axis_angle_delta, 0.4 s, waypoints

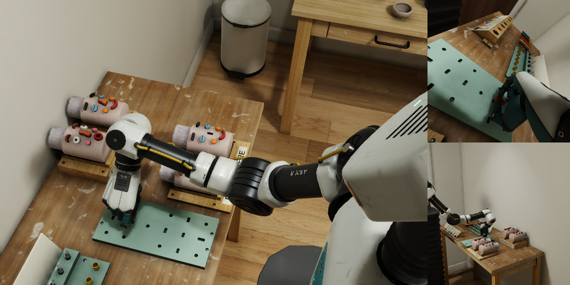R 479 -271 37, 0 0 -100, 0 100 0, 5, tips 17 33 106, 18 61 108, 7 44 66, -10 40 59, -21 40 53. Base. Camera 140 286 1107, 15 -60 -78, -97 -25 1

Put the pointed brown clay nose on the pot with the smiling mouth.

position: -3.0 -6.8 4.4; rotation: 0.44 0.90 0.01 1.3; gripper: 0.0; thumb: 0.0 0.3 -0.1; index: 0.0 -0.4 -0.2; middle: 0.0 0.1 -0.2; ring: -0.1 0.2 -0.2; little: 0.0 0.1 -0.1
base: 0.0 0.0 0.0
